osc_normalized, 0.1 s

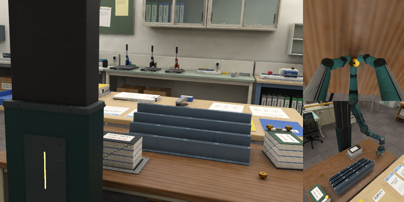R 483 193 34, 0 0 -100, -88 47 0, 21, tips 0 -17 152, 17 10 152, -17 10 153. Base. Camera -846 -412 461, 96 20 -19, 22 -98 4

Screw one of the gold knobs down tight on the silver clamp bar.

[0.001, 0.006, 0.067, 0.000, 0.000, 0.000, 0.93, 0.000, 0.000, 0.000, 0.000, 0.000, 0.000, 0.000, 0.000, 0.000, 0.000, 0.000, 0.000]
